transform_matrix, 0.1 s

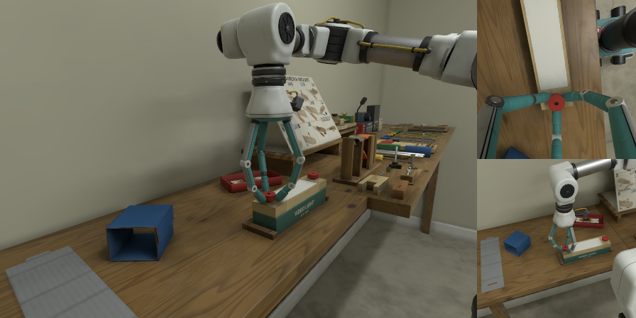R 377 139 74, 0 0 -100, -79 61 0, 22, tips 0 -17 199, 15 9 199, -14 9 199. Camera 90 526 256, 67 -71 -22, -73 -68 -3
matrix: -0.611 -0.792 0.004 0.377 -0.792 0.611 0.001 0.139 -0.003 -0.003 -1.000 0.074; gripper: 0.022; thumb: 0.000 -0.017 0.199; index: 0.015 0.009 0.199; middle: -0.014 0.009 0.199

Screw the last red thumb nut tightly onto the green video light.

matrix: -0.925 -0.381 0.000 0.377 -0.381 0.925 0.003 0.139 -0.001 0.003 -1.000 0.074; thumb: 0.000 -0.018 0.199; index: 0.016 0.011 0.199; middle: -0.015 0.010 0.199
